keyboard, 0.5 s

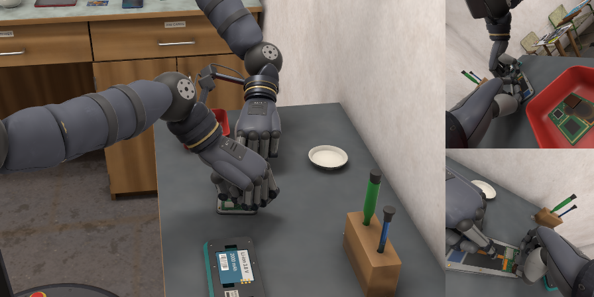R 33 601 731, 3 100 -1, 96 -3 -29, 5, tips 18 32 107, 18 62 108, 6 43 74, -10 40 66, -22 39 60. L 40 621 846, -4 93 -35, 11 36 93, 0, tips 32 -78 94, 29 -110 121, 5 -41 64, -10 -38 59, -22 -37 55. Base. Camera 1489, 0 56 83, 100 1 0

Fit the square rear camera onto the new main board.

R> f6
